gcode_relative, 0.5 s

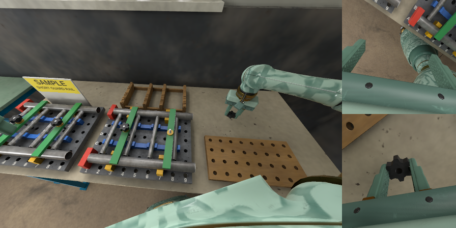R 405 -396 93, 2 0 -100, 63 78 1, 34. L 348 332 327, 0 -1 -100, 0 -100 1, 110. Base. Head -15 51. Camera 141 -20 525, 61 -16 -77, -26 -97 0

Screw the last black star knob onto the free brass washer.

T1 G91 G1 X-8.0 Y130.0 Z28.4 A0.2 B0.0 C32.9 S24.5
